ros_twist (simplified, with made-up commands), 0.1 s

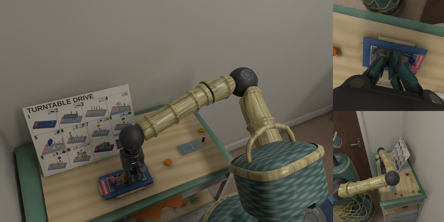R 490 192 89, 0 0 -100, 4 100 0, 11. Camera -80 359 1059, 63 -32 -71, -37 -92 8

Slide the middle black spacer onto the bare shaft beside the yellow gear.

twist: {linear: {x: 0.002, y: -0.001, z: -0.023}, angular: {x: 0.00, y: 0.00, z: 0.00}}
gripper: {position: 0.009}
